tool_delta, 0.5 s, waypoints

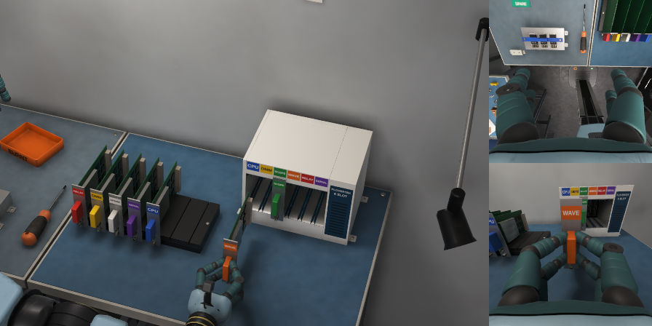R -14 1224 1064, 29 1 96, 96 2 -29, 5, tips 19 -9 130, 19 12 131, -19 12 130, -19 -9 130. L -516 930 1251, 0 100 0, 95 0 -30, 112, tips 19 66 131, 19 -66 131, -19 -66 131, -19 66 131. Base. Camera 2197, 1 66 75, 100 -2 0

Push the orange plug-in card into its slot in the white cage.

R501576516500501499495t500537469i500449444m500451448r500547447 L500500500500500500500 B500500500
